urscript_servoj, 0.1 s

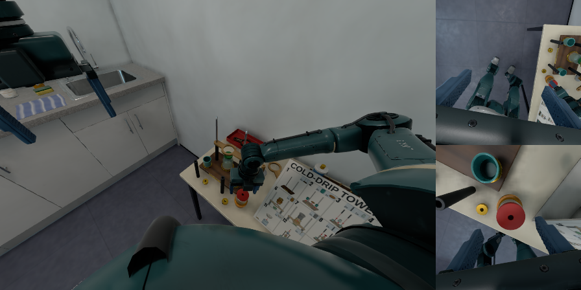R joints 71 55 -103 120 65 -72 89, 340 -208 132, 0 1 -100, -31 -95 -1, 81. L joints 122 40 -90 104 -61 103 -93, 389 152 514, 0 0 -100, 33 -94 0, 110. Torso joints 475. Base. Head -18 45. Camera 107 -26 665, 67 -22 -71, -32 -95 0
servoj([1.2355, 0.9552, -1.7961, 2.1025, 1.1393, -1.2490, 1.5518]) # right
rq_move(68) # right
servoj([2.1267, 0.7023, -1.5658, 1.8199, -1.0612, 1.8040, -1.6201]) # left
rq_move(0) # left
set_torso([0.475])
set_base([0.000, 0.000, 0.0000])
set_head([-0.3208, 0.7845])

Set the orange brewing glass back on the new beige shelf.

servoj([1.2156, 0.9587, -1.8013, 2.0722, 1.1210, -1.2234, 1.5385]) # right
set_head([-0.3222, 0.7830])
